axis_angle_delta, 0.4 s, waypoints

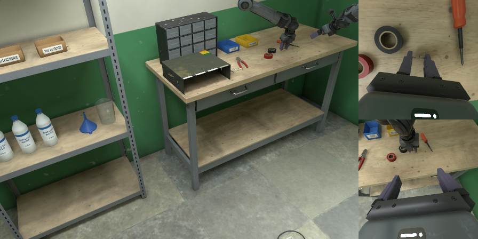R 375 -44 1109, 11 78 -61, 99 -6 11, 94. L 380 233 930, 9 33 -94, 98 -21 2, 32. Base. Camera -1198 -1258 1781, 34 74 -57, 88 -46 -7

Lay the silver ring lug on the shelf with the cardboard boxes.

right position: 0.0 0.0 0.0
left position: 0.3 -0.3 0.0; rotation: 0.82 -0.24 -0.51 17.1; gripper: 3.0
